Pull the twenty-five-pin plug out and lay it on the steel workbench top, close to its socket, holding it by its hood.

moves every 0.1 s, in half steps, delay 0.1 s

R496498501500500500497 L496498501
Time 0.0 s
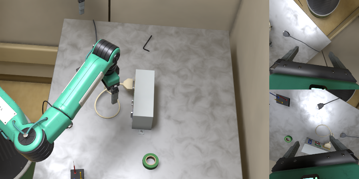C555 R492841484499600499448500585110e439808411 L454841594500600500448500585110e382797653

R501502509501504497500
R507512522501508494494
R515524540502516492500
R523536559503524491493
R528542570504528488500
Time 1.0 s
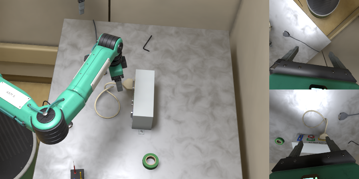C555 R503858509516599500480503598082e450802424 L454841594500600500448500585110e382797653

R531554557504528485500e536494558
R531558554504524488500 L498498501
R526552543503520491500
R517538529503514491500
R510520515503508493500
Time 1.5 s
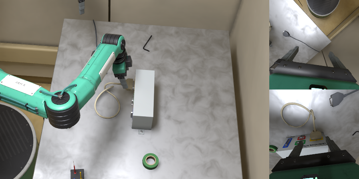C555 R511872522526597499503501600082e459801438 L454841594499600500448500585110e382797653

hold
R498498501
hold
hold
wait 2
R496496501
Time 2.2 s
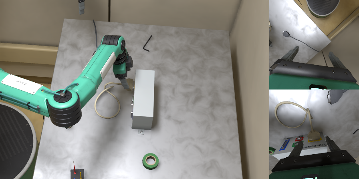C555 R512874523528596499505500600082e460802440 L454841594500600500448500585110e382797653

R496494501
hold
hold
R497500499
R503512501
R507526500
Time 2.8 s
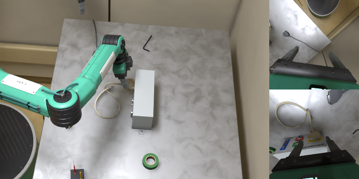C555 R512874523528596499505500600082e460802440 L454841594500600500448500585110e382797653

R512536499500498500500
R513538501
R510534501499498498500
R506526501
R500512500
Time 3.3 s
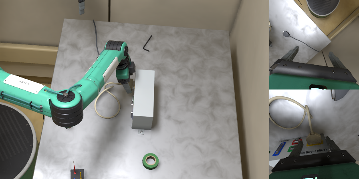C555 R515882523528596499504500600082e461805442 L454841594499600500448500585110e382797653

R498502501
hold
R498496501500500500460
R497496499500500500460
R497498499500500500460
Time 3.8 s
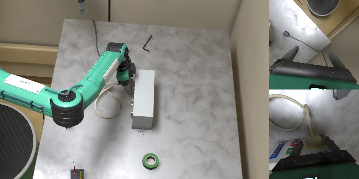C555 R516884523528596499504500600072e462806442 L454841594500600500448500585110e382797653

R497498502500500500460
R497498502500500500490
R497498502500500500490
R497498502500500500490
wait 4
R491498501
R484498501
R473498503
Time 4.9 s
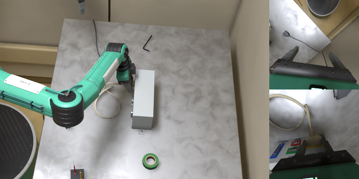C555 R516884523529596499504500600054e462806442 L454841594499600500448500585110e382797653

R463498503
R455496504
R456496503501498504500e498496497
R479498502
hold
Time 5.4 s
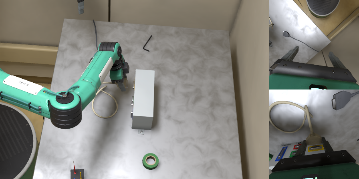C555 R508884523528596499503500600054e461805440 L453841594500600500448500585110e381797653

hold
hold
hold
hold
R493514500501500504500
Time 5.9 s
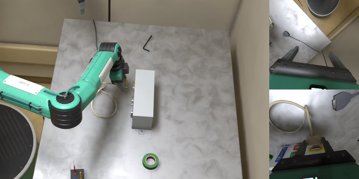C555 R509884523528596499503500600054e461805440 L454841594500600500448500585110e382797653

R487534502501500512500
R484546501500500514500
R484544501500500514500
R488534501
R493522500
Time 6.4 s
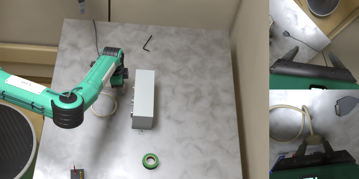C555 R506894523517598499504500600054e462808442 L454841594499600500448500585110e382797653

R496510501
hold
R498500501
hold
hold
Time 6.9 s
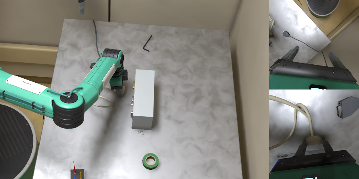C555 R506896523517598499503500600054e462809443 L454841594500600500448500585110e382797653

hold
hold
R497500499500500500528
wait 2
R498496501
R498492501
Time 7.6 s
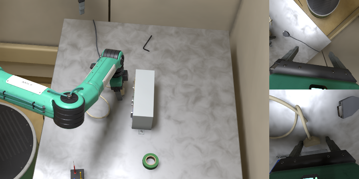C555 R506896523517599499503500600082e463810443 L454841594499600500448500585110e382797653

R496478501
R491462501
R486440500e493476493
R481426501
R479416502
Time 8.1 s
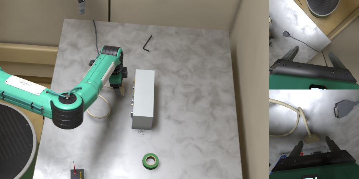C555 R504889523517598499503500600082e461807441 L454841594499600500448500585110e382797653

R479418502
R484434501500500500500
R488454501
R493476500
hold
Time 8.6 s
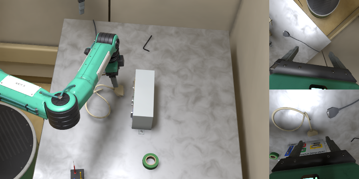C555 R501872523518598500503500600082e459802437 L454841594500600500448500585110e382797653

hold
hold
hold
hold
hold
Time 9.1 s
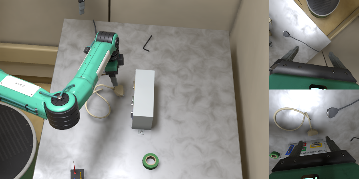C555 R501871523517598499503500600082e459802437 L454841594499600500448500585110e382797653

hold
hold
hold
hold
hold
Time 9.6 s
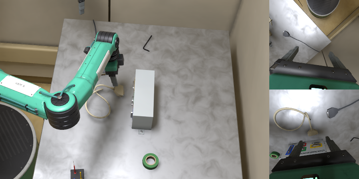C555 R501871523517598499503500600082e459802437 L454841594500600500448500585110e382797653

done
